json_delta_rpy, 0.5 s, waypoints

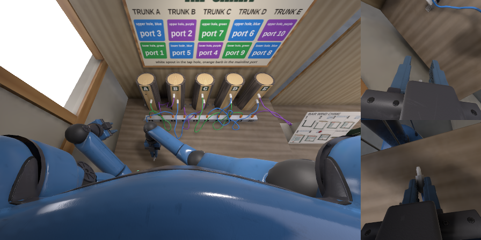R 269 172 919, -48 1 -88, 6 100 -2, 14. L 371 381 1123, 49 1 -87, -74 -53 -42, 36. Base. Head 0 62. Camera 95 0 1738, 47 0 -88, 0 -100 0

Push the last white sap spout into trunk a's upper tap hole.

{"right": {"position": {"x": 30.0, "y": 0.0, "z": 80.0}, "rotation": {"roll": -6.0, "pitch": -9.0, "yaw": -25.8}, "grip": 0.00}, "left": {"position": {"x": -0.4, "y": -1.1, "z": -0.4}, "rotation": {"roll": 0.1, "pitch": 0.5, "yaw": 0.0}}, "base": {"forward": 0.0, "left": 0.1, "turn_left": 0.0}}
